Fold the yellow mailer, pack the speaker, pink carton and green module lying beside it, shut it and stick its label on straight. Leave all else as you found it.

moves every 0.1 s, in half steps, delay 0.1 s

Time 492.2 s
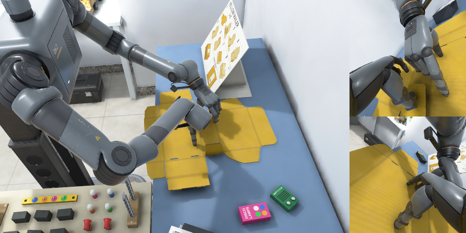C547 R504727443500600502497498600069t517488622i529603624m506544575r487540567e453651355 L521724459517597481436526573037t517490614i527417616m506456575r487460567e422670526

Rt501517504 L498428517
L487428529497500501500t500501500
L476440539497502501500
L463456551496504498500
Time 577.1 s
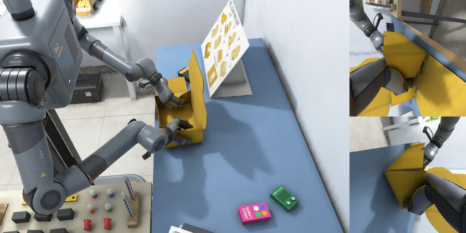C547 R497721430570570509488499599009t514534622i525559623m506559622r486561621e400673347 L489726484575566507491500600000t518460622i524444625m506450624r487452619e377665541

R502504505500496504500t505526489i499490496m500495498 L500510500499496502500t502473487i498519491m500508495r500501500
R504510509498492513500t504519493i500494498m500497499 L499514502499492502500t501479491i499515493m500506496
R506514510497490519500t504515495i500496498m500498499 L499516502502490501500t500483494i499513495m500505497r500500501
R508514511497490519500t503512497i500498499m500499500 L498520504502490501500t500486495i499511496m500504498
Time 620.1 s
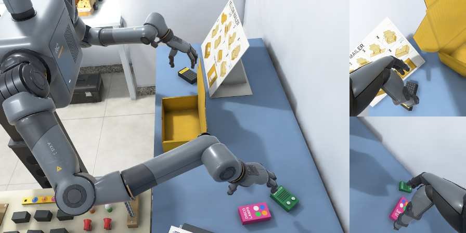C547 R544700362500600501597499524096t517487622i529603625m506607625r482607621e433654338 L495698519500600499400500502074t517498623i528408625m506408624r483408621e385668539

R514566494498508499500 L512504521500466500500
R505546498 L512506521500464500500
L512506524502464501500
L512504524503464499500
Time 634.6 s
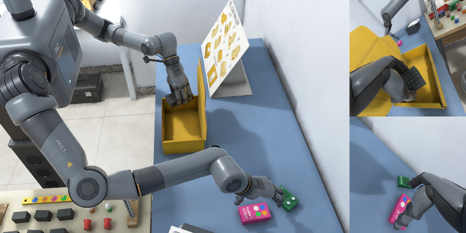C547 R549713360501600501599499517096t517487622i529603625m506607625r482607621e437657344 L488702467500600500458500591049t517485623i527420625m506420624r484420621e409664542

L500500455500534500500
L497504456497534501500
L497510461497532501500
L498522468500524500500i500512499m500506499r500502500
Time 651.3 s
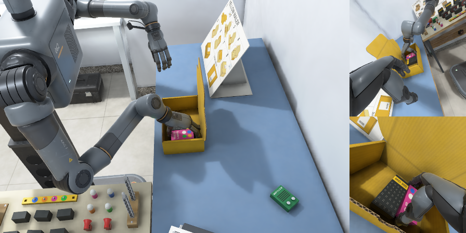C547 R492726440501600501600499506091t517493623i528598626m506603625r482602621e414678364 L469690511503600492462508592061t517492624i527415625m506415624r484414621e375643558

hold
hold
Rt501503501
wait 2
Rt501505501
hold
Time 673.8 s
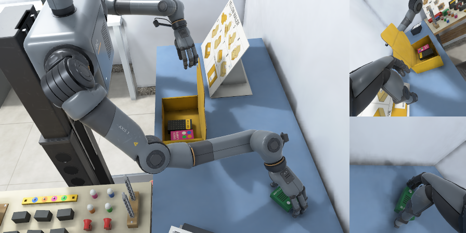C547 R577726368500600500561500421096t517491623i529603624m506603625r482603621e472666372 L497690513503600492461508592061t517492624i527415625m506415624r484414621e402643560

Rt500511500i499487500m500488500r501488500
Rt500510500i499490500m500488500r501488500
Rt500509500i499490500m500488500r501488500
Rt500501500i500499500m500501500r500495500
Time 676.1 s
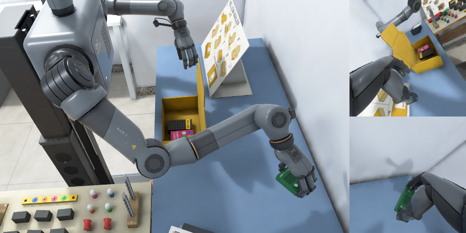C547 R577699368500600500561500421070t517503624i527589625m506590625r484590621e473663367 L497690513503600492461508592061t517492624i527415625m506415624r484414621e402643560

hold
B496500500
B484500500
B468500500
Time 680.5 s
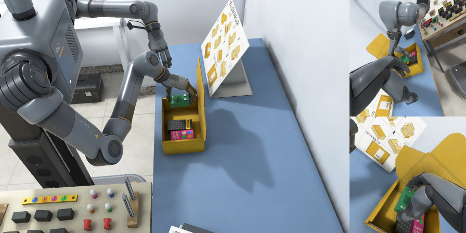C547 R491705469499600499600501506070t517503624i527589625m506590625r484590621e434674385 L469690512503600492461508592061t517492624i527415625m506415624r484414621e374643558

R500570509e489506499
R500572500e487506494
R499570497
R501554498
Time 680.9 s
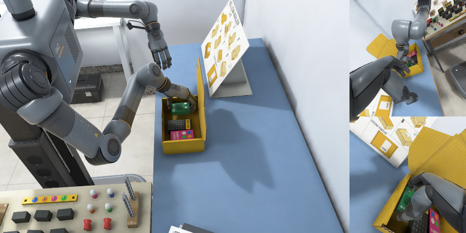C547 R491719471499600499600501506070t517503624i527589625m506590625r484590621e433675385 L469690511503600492461508592061t517492624i527415625m506415624r484414621e374643558

R500536500t501515500i500491500m500497500r500498500
R498518499t500505500i500497500m500499500r500499500
Rt500499500i500501500m500501500r500501500
Rt500499500i500501500r500502500
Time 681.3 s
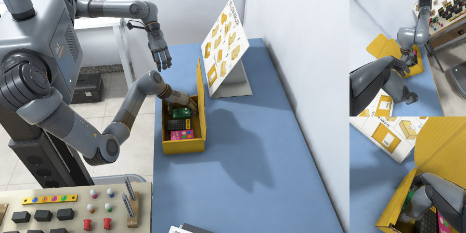C547 R491726471500600500600500506072t517502624i528590625m506590625r484590621e431676385 L469690511503600492461508592061t517492624i527415625m506415624r484414621e375643558

Rt500498500i500502500m500502500r500502500
Rt500498500i500502500m500503500r500503500
Rt500495500i501507500m500507500r499507500
Rt500495500m500507500r499507500
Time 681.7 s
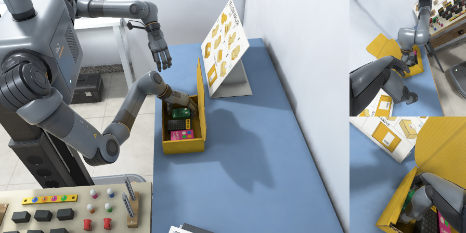C547 R491726471499600500600501506080t517498624i528594625m506594625r483594621e431676385 L469690512503600492461508592061t517492624i527415625m506415624r484414621e375643558

Rt500497500
Ri500502500
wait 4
R500496500
R500478500
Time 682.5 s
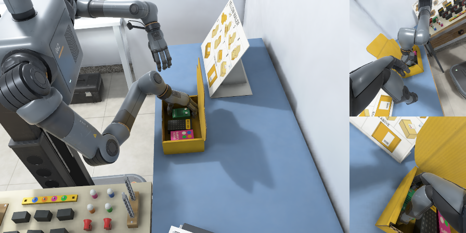C547 R491726470499600500600501506088t517495624i528599625m506599625r483599621e431676385 L469690511503600492461508592061t517492624i527415625m506415624r484414621e374643558

R501458498
R500446500
R500444500
R500464500
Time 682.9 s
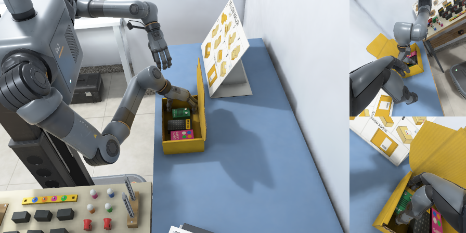C547 R491716470499600500600501506088t517495624i528599625m506599625r483599621e432675385 L469690511503600492461508592061t517492624i527415625m506415624r484414621e375643558

R500488500e508496497
hold
hold
hold
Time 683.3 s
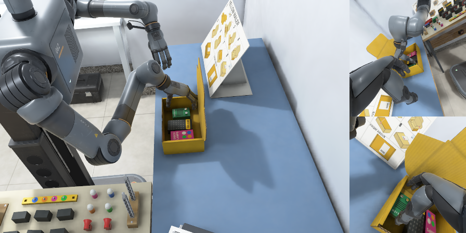C547 R492713470500600500600501506088t517495624i528599625m506599625r483599621e433675385 L469690511503600492461508592061t517492624i527415625m506415624r484414621e374643558

R500490500e498490499 L500490500e500490500
R500474500e498472499 L500474500e500472500
R499458502e500460500 L500458500e500460500
R498452499e501458498 L498452499e500456500
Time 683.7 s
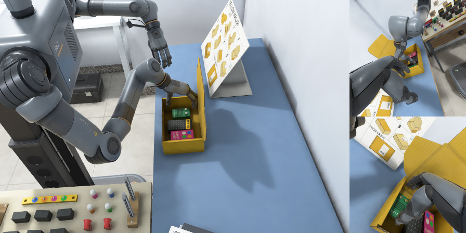C547 R492709470499600500600501506088t517495624i528599625m506599625r483599621e433669385 L469686512503600492461508592061t517492624i527415625m506415624r484414621e375638558

R498450499e501460498 L498450499e499458502
R500456500e500462500 L500456500e500460500
R500470500e498462499 L500470500e501462498
R500488500e497474496 L500488500e501476498
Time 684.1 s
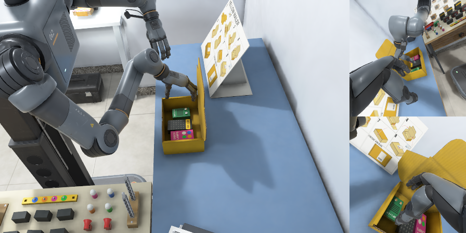C547 R491700470500600500600501506088t517495624i528599625m506599625r483599621e433663385 L469676511503600492461508592061t517492624i527415625m506415624r484414621e375631558

hold
hold
hold
hold
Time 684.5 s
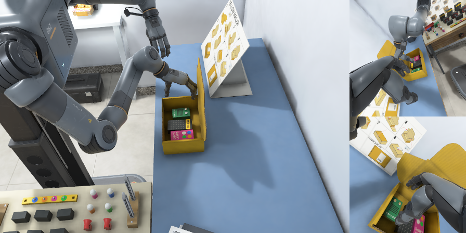C547 R491699470499600500600501506088t517495624i528599625m506599625r483599621e433660385 L469675511503600492461508592061t517492624i527415625m506415624r484414621e374628558

R497500483499484497500t500502500i500497500m500497500r500497500 L513492491500484500500t500497500i500502500m500503500r500503500
R494502463498470495500t500508500i499492500m500492500r501491500 L528486485499470497500t500491500i499508500m500508500r501508500
R493502456498466495500t500511500i499488500m500488500r501488500 L533484479499466497500t500488500i499511500m500512500r501512500
R493502456498464495500t500510500i499489500m500488500r501488500 L531484478499464497500t500497500i500501500m500501500r500505500
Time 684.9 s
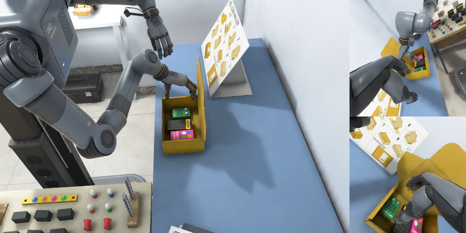C547 R491699466502600499598498520076t517500624i528593625m506594625r483593621e433659374 L473673510505600492448509585051t517487624i527420625m506420624r484420621e375629558

R492504458497464496500t500510500i499489500m500488500r501488500 L532484480497464496500t501485498i499507499m500504499r500505500
R493504461497466496500t500510500i499489500m500488500r501488500 L531486482497466496500t500498500i500504500m500503500
R493502461498466495500t500509500i499488500m500488500r501489500 L531486482499466497500i500502500m500501500
R491500460498466495500t500509500i500495500m500495500r500495500 L531486482499464497500t501488498i499509499m500505500
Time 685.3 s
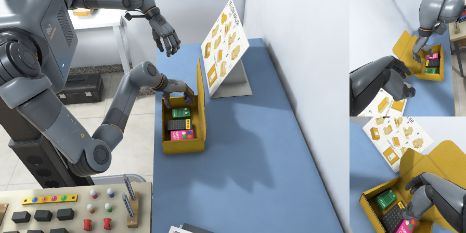C547 R490699456507600498589495546049t517513624i526578625m506578625r485577621e432655359 L480670505509599493428511568035t517477623i526427625m506426624r485426621e377633556

R492502458499466497500t500499500r500497500 L532484480497464496500t500501500i500501500m500502500
R493502456499466497500t500508498i499494499m500496499e505460436 L532484480499466497500m500501500
R494502459498466495500t500502500i500497500m500498500e508454439 L531486482499466497500
R496502460498466495500t500506499i500496499e505454445 L531486482499466497500
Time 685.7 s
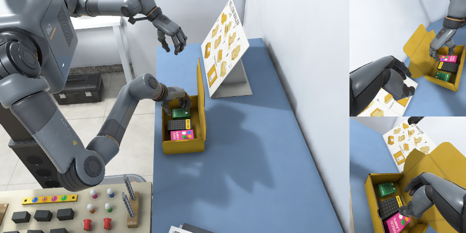C547 R488700448510599499575493566039t517518624i526573625m506574624r485573621e433649348 L487667502512599495414513549032t517476623i526429625m506428624r485427621e380639553

R494504459497466496500t501517497i499491498m500495499 L531486482499464497500
R492504458497466496500t500501500i500501500m500501500 L532486480499464497500
R494502459498464495500m500501500 L532486480500466496500
R494502459497464496500 L532486480500466496500
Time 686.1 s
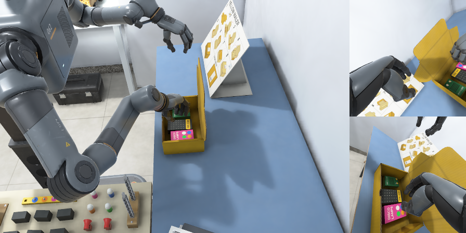C547 R487700438515599500552492585025t517528623i525568624m506571624r485573621e434635334 L495664498515599498403515520036t517479623i526428625m506427624r485427621e391650544

R492504458497466496500 L534488477499470497500
R493504456497466496500i500501500 L539492472498474499500
R495502457497466496500t500499500 L542496465498480499500
R494502459497466496500 L540500460499488497500
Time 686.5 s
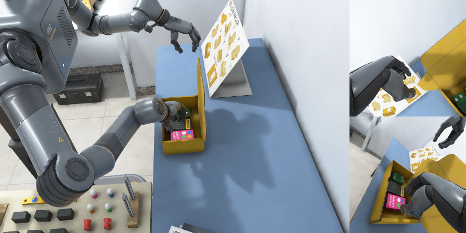C547 R485701429519598503527492596033t517522623i526572624m506572624r485573621e437621328 L503662492517599500401517498036t517479623i526428625m506427624r485427621e403655536

R494504459497466496500 L525502472501494498500
R496502460499468497500
R496500476499480497500
hold
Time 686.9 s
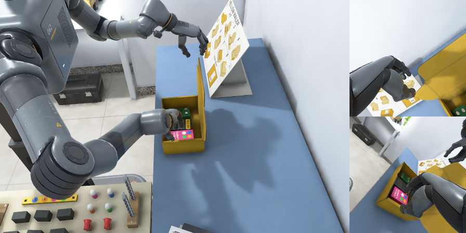C547 R485701421521598507504492600034t517522623i526572624m506572624r485573621e442609326 L508662487518598501402518494036t517479623i526427625m506427624r485427621e408656533

hold
R500500500
hold
hold
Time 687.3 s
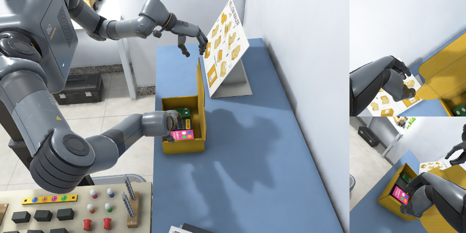C547 R484701420521597507501493600034t517522623i526572624m506572624r485573621e443607326 L508662488518598501402518494036t517479623i526427625m506427624r485427621e407656533

L502500501
hold
hold
hold
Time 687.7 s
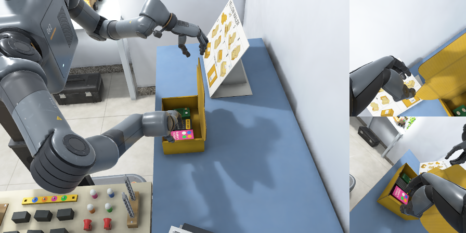C547 R484701420521598507501493600034t517522623i526572624m506572624r485573621e443607326 L508662488518598501402518495036t517479623i526427625m506427624r485427621e408656533

R502514501 L499500479
R505526503 L499502457
R506530501 L502502429
R506530501 L505500411
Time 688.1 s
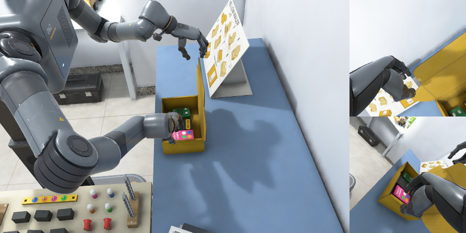C547 R485705421521598507501493600034t517522623i526572624m506572624r485573621e444609327 L508662481518598501402518494036t517479623i526427625m506427624r485427621e409657531

R507530499 L505500402
R506530501 L503500401
R506530501 L502500403
R505526503 L503500410
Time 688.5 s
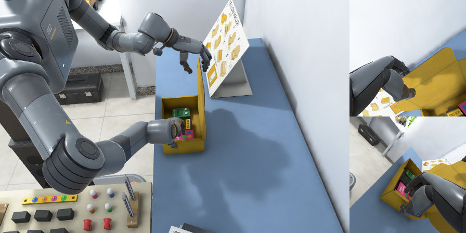C547 R487712421521598507501493600034t517522623i526572624m506572624r485573621e445613330 L509663460518598502402518494036t517479623i526427625m506427624r485427621e420659519

R504516502 L501500445
hold
hold
Rt500502500i500498500m500498500r500497500 L500498504t500498500i500503500m500502500r500503500
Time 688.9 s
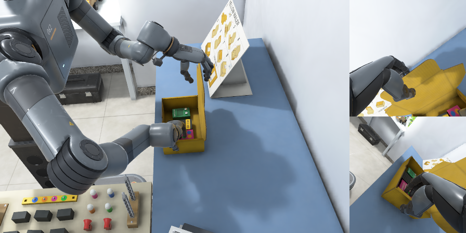C547 R487715421521598507501493600034t517522623i526572624m506572624r485573621e445616331 L510663450518598502402518494036t517479623i526427625m506427624r485427621e425659510

Rt500505500i500496500m500496500r500495500 Lt500495500i499505500m500504500r500506500
Rm500496500r500495500 Li499505500m500504500
Rt500504500i500496500m500496500r500495500 Lt500496500i499506500m500504500r501506500
Rt500504500i500496500m500496500r500495500 Lt500497500i499506500m500504500r501506500
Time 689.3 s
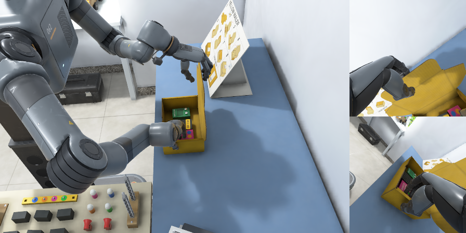C547 R487715421521598507501493600026t517526623i525568624m506568624r486568621e445616331 L510662450518598501402518494027t517475623i525432625m506431624r486432621e425659510

Ri500496500m500496500r500495500 Lt500497500i499506500m500504500r501506500
Rt500503500i500496500m500496500r500495500 Lt500496500i499506500m500504500r501506500
Rt500504500i500496500m500495500r500495500 Lt500496500i499506500m500504500r501506500
Rt500499500i500496500m500495500r500495500 Lt500496500i499506499m500504500r501506500
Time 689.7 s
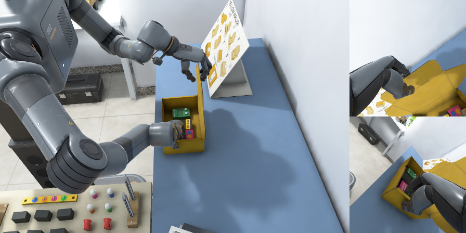C547 R487715421521598507501493600016t517530624i525563624m506562624r486561621e445616331 L510662450518598501402518494016t517471623i525441625m506436624r486441622e425659510

Ri500496500m500495500r500495500 Lt500496500i499506499m500504500r501506499
Ri500496500m500495500r500495500 Lt500496500i499506500m500504500r501506499
Ri500495500m500495500r500495500 Lt500496500m500504500
Ri500495500m500495500r500495500 Lt500496500m500505500
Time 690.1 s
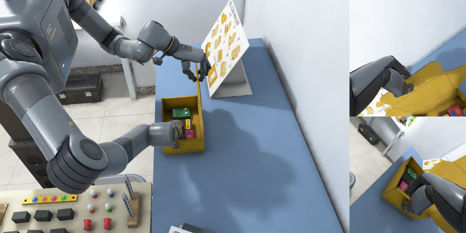C547 R487715421521598507501493600012t517528624i524558625m506556625r487555621e445616331 L510662450518598501402518494005t517466624i524448625m506441624r487447621e425659510

R500500500i500495500m500495500r500500499 Lm500505500r500500501
Rt500502500i500498500m500499500r500498499 Lt500501500m500505500r500499500
Rt501516496i500494497m500497498r500497499 Lt500499499i500502499m500502500r500501500
Rt503529490i499487494m500493496r500496498 Lt501485495i499509496m500502498r500503499
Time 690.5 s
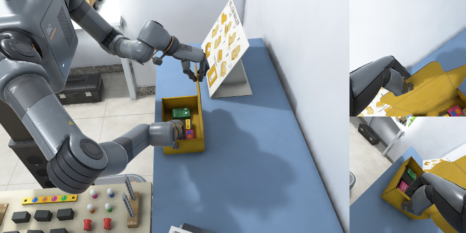C547 R487715421521598507501493600007t517530623i524552624m506553625r487554621e446616331 L510662450518598501402518494002t517466624i524448625m506447624r487447621e425659510

Rt505536484i499483491m500490494r500494497 Lt503472489i499516493m500505497r500504498
Rr501493497 Lt505464482i498521489m500508495r500506497
Rt505535484i499482491m500488494r500494497 Li498522489
hold
Lt506467483
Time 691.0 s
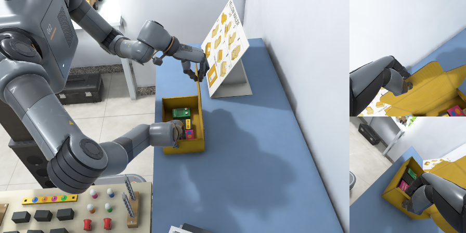C547 R487715421521598507501493600004t516532623i524552623m506553624r487554621e446616331 L510663450518598501402518495000t516462623i524449625m506448623r487447621e425659510

hold
L498500499499500497500
L491504500500500487500
L479508501502500474500e466506532
L473510500502498465500e457506541
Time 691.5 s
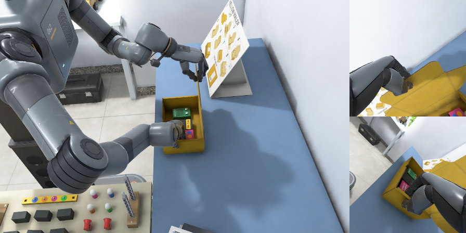C547 R487715421521598507501493600004t516532623i524552624m506553625r487554621e446616331 L509663450525597501403525495000t516462623i524449625m506448623r487447621e423659512

L470512501501498462500
L470514501501500462500
L470514501502500465500
L476516499501498471500
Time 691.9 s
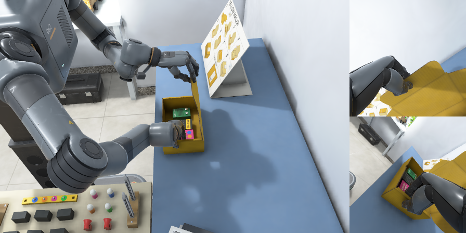C547 R487715421521598507501493600004t516532623i524552624m506553625r487554621e446616331 L502664450554584503416554496000t516461623i524449625m506447623r487447621e411661521

L484514501501498476500
L487514500500500478500
L487516500502500479500
L488516501501500480500
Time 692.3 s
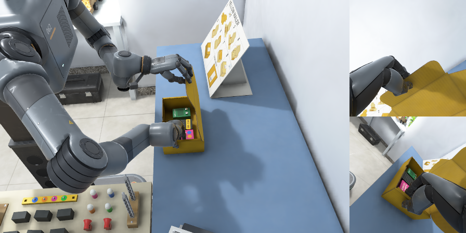C547 R487715421521598507501493600004t516532623i524552624m506553625r487554621e446616331 L499665449568574503426568497000t516461623i524449625m506447623r487446621e406660525

L491516500501498480500
L494516499500498478500i498523489r501508496e501494512
L496518500500500478500
L496518500502500479500
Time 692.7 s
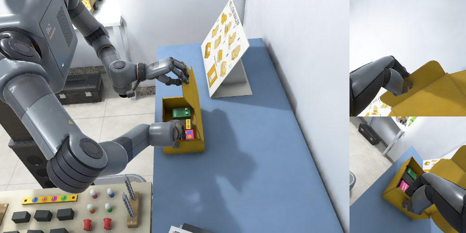C547 R487715421521598507501493600004t516532623i524551624m506553625r487554621e446616331 L497666449578562504438579497000t516461622i524448625m506447623r487446621e405659527

L496518500502500479500
L496518500500500478500
L496520500501498476500
L496520500501498476500t507468484i498524488
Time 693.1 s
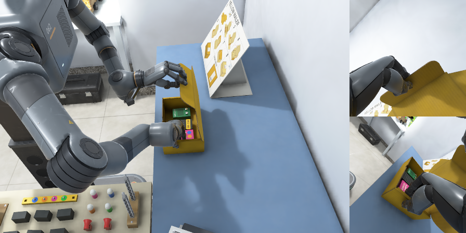C547 R487715421521598507501493600004t516532623i524551624m506553625r487554621e446616331 L495667449587550504451587497000t516461622i524448625m506447623r487446621e405659528

L496518498500500478500
L498518499502500479500
L498518499503498477500
L496518498501498476500
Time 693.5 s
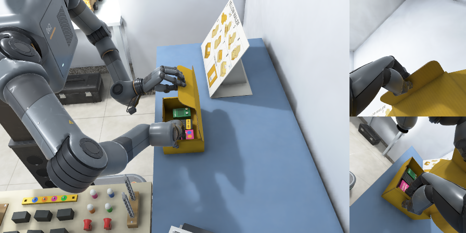C547 R487715421521598507501493600004t516532623i524552624m506553625r487554621e446616331 L494670449595531505469595499000t517461623i524448625m506447623r487446621e408659527

L496520498499500475500
L498520499501500476500
L498520499501498476500
L498522499501498480500
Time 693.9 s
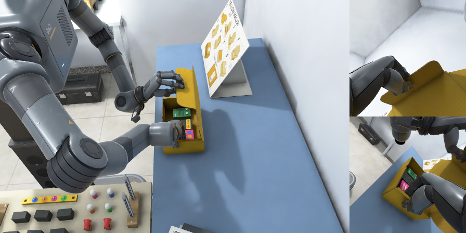C547 R487715421521598507501493600004t516532623i524552624m506553625r487554621e446616331 L493672449599512505488599499000t517461623i524449625m506447623r487446621e411660523

Rt506535484 L498524499501500485500
L501524498
L501524498
L503524499
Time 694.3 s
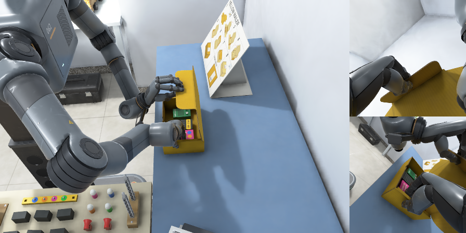C547 R487715421521598507501493600004t516532623i524552624m506553625r487554621e446616331 L493676449600505505495600500000t517461623i524448625m506447623r487447621e413660521

L504524497
hold
L503508499t505475489i498519491m500506497r500505498
L501496498499498511500t502491497i499507497m500502499r500502499
